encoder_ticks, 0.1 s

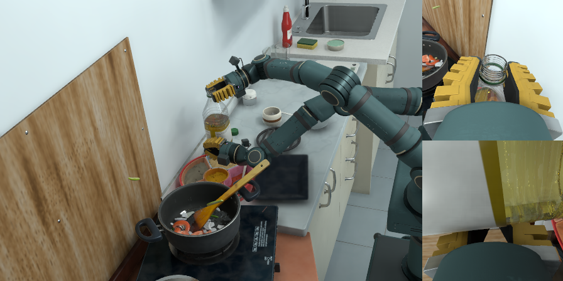R joints -36 78 -9 57 53 -56 40, 792 158 188, 99 -14 1, 0 -4 -100, 0. L joints -20 51 7 63 -105 76 -78, 770 110 376, 69 69 -22, 71 -70 2, 29. Torso joints 90. Camera 85 1519 1212, 38 -75 -55, -92 -38 -12
1643,2938,1946,2693,2653,1416,2501,0,1817,2626,2130,2761,859,2912,1159,29,90

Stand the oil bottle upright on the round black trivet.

1644,2943,1954,2681,2665,1409,2505,1,1806,2632,2122,2766,845,2918,1163,20,90
